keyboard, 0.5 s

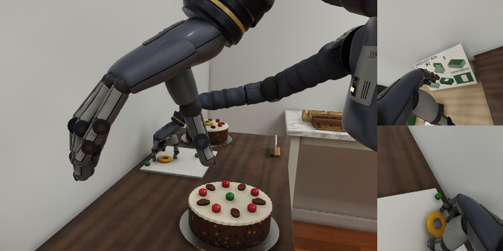R -86 415 1084, 0 100 0, -94 0 -34, 44, tips 15 6 124, 15 87 126, 6 43 74, -10 40 66, -21 39 60. L -38 110 286, 0 100 0, 99 0 14, 96, tips 15 12 123, 21 -106 124, 4 -106 125, -13 -107 122, -28 -104 102. Base. Camera 440, 0 26 97, 100 -1 0

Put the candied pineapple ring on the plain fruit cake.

R> x8 thumb 0 6 0 index 0 -4 0
